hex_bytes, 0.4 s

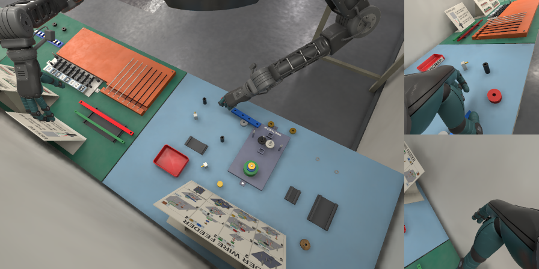R -507 563 379, 0 100 0, -6 0 -100, 96, tips 15 -12 123, 21 106 124, 4 106 125, -13 107 122. L 45 923 560, -5 98 20, 95 -1 31, 28, tips 16 -17 106, 17 -77 107, 6 -43 74, -10 -41 66. Base. Camera 974, -9 91 40, 100 10 0

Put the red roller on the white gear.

8008008008008008000008008008008008008008008008008008008009B57489D58127F482EB5E800800800800800800800800800800800800800800800
